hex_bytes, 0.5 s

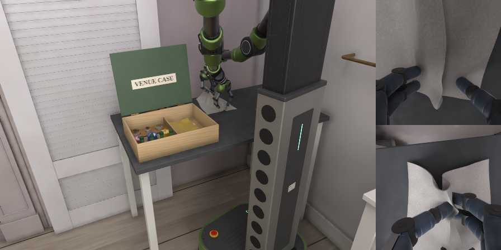R 96 655 1690, 0 100 -1, 92 0 39, 0, tips 0 11 138, 12 21 145, -12 20 145. L 185 688 1562, -3 100 -1, 93 3 38, 50, tips 0 34 145, 12 -33 146, -12 -33 147. Base. Camera 715, -2 46 89, 100 4 0

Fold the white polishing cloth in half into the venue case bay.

800800800800800800FFF8008008008008008008008008007F37F481D8008008009A7800800800800800800800800800800800800
